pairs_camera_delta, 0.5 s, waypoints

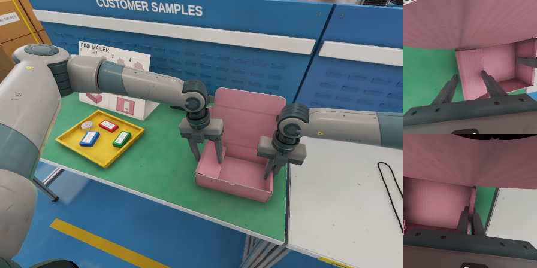R 237 147 668, 1 70 71, 96 19 -20, 9. L 26 86 679, 19 73 66, 94 6 -33, 72. Base. Head 14 45. Camera 610, 0 -70 -71

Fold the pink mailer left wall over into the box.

R: position x=-1 y=+7 z=+6 rotation rx=-0.1 ry=-0.2 rz=+0.2 grip=-9 | L: position x=-12 y=+18 z=+26 rotation rx=+6.4 ry=-15.8 rz=+15.3 grip=-24 | base forward=+0 left=+0 turn_left=+0.0
